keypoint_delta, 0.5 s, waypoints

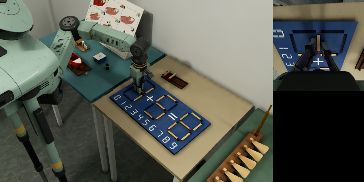R 17 961 991, 0 100 0, 75 0 66, 15. Base. Camera 991, 0 71 71, 100 0 0

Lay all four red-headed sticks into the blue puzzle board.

R527465515495500509507500491
